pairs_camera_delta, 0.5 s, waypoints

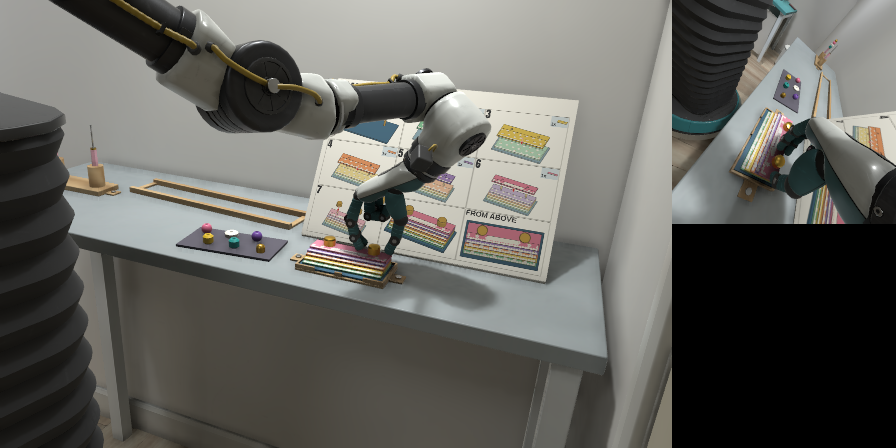R 62 30 884, -4 93 36, -90 -19 39, 32, tips 15 23 124, 24 70 125, 7 70 125, -10 40 66, -21 39 60. Base. Camera 390, 4 -93 -36

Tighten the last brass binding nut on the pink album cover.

position x=+0 y=+2 z=+0 rotation rx=-0.1 ry=+2.5 rz=+0.8 grip=-18 thumb thumb_x=+0 thumb_y=+8 thumb_z=+0 index index_x=+0 index_y=-10 index_z=+0 middle middle_x=+0 middle_y=-10 middle_z=+0 ring ring_x=+0 ring_y=+0 ring_z=+0 little little_x=+0 little_y=+0 little_z=-1 | base forward=+0 left=+0 turn_left=+0.0
